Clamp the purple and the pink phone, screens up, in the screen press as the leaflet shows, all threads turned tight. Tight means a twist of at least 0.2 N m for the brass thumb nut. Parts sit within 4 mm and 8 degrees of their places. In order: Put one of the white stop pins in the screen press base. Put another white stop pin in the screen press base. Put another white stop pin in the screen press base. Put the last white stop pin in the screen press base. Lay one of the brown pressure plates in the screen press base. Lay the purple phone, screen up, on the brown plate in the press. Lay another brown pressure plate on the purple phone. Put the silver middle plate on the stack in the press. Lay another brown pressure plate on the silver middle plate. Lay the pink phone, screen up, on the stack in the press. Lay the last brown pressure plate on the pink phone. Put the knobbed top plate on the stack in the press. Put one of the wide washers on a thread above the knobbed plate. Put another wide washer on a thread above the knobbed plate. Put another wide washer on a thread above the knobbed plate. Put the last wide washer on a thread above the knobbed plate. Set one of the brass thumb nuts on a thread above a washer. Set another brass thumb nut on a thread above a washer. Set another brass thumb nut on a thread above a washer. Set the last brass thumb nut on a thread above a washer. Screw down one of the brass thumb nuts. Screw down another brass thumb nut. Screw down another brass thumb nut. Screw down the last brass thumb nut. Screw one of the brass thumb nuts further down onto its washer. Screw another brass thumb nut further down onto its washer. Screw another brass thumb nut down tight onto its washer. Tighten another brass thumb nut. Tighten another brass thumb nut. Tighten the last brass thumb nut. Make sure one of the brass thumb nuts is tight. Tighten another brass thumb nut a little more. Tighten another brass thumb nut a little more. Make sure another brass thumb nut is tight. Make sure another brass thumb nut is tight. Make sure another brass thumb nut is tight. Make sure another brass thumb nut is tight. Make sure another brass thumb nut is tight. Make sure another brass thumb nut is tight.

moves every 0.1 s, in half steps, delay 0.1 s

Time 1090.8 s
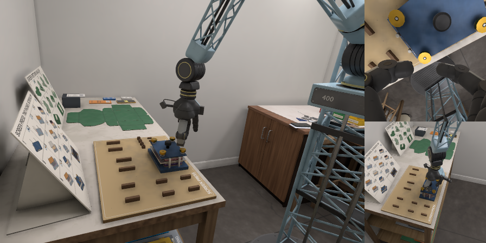C519 R511589449500600500520500598034t500470657i530625657m500528660r470624657e562420422

Rt500480517i500487510m500522515r500488510
Rt500457521i500477517m500545519r500477516
Rt500445513i500470518m500549513r500470518
Rt500460504i500477512m500541503r500477512
Rt500478498
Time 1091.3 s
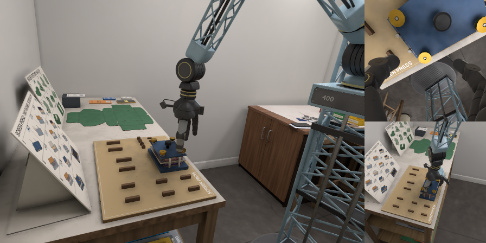C519 R511589449500600500520500598111t500434679i530605672m500568680r470604672e562420422

Rt500489497m500510498r500495502
Ri500498501
Rt500497499i500497501m500500499r500498501
R500498500500492500500t500503499i500494500m500496499r500495500
R500498500500482500500t500507500i500491500m500493500r500492500
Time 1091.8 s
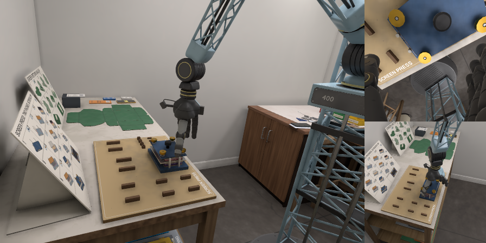C519 R511589449500600500520500598152t500409676i530591678m500590678r470591678e562420422

R500496500500470500500t500510500i500490500m500491500r500490500
R500496500500458500500t500510499i500490500m500490500r500490499
R502494501500446500500t500509500i500490500m500489500r500489500
R502494501500436500500t500507500i500489500m500489500r500489500
R499494502500432500500t500506500i500489500m500489500r500489500
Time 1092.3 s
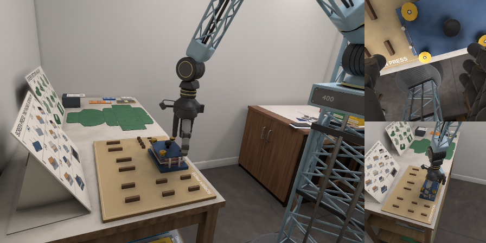C519 R511588449500600500482500598128t500422676i530574678m500574678r470574678e563417428

R500492500500432500500t500506499i500489500m500489500r500489500
R500492500500432500500t500507499i500489500m500489500r500489500
R500492500500430500500t500508499i500489500m500489500r500489500
R500494500498430499500t500509500i500488500m500488500r500488500
R500496500498432499500t500509500i500488500m500488500r500488500
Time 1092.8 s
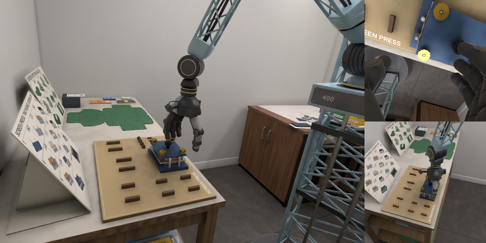C519 R511586449500600500425500566102t500432676i530557678m500558678r470558678e565415438

R502498501500432500500t500510500i500488500m500488500r500488500
R500498500500432500500t500510500i500488500m500488500r500488500
R500498500500432500500t500511500i500488500m500488500r500488500
R500498500500432500500t500510500i500488500m500488500r500488500
R501500498500430500500t500510500i500488500m500488500r500488500
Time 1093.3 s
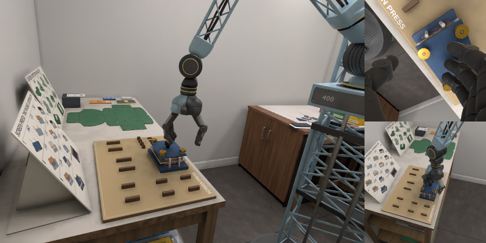C519 R511586449500600500400500508071t500445676i530540678m500540678r470540678e566414446

R500500500500430500500t500511500i500488500m500488500r500488500
R500500500500432500500t500512500i500495500m500495500r500495500
R500500500500432500500t500512500i500495500m500495500r500495500
R500500500500432500500t500512500m500497500r500497500
R502500501500432500500t500512500e504506545
